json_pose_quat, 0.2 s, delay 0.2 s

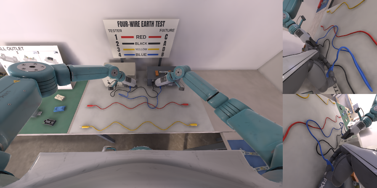R 564 -145 36, 35 -12 -93, 1 99 -12, 2, tips 17 34 106, 18 57 108, 7 45 62. L 561 75 36, 33 10 -94, 3 99 12, 2, tips 18 -34 106, 19 -57 107, 7 -45 62. Base. Head -1 56. Camera 126 -1 588, 56 -1 -83, -1 -100 0
{"right": {"position": [0.564, -0.145, 0.036], "rotation": [0.178, -0.004, 0.982, -0.061], "gripper": 0.002, "thumb": [0.017, 0.034, 0.106], "index": [0.018, 0.057, 0.108], "middle": [0.007, 0.045, 0.062]}, "left": {"position": [0.561, 0.075, 0.036], "rotation": [0.165, 0.023, 0.984, 0.057], "gripper": 0.002, "thumb": [0.018, -0.034, 0.106], "index": [0.019, -0.057, 0.107], "middle": [0.007, -0.045, 0.062]}, "base": [0.000, 0.000, 0.000], "head": [-0.011, 0.976]}

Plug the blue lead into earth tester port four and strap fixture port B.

{"right": {"position": [0.568, -0.146, 0.035], "rotation": [0.174, -0.009, 0.983, -0.060], "gripper": 0.000, "thumb": [0.017, 0.037, 0.104], "index": [0.019, 0.052, 0.105], "middle": [0.007, 0.045, 0.063]}, "left": {"position": [0.567, 0.076, 0.037], "rotation": [0.169, 0.027, 0.984, 0.056], "gripper": 0.000, "thumb": [0.018, -0.041, 0.103], "index": [0.020, -0.050, 0.103]}, "head": [-0.014, 0.976]}
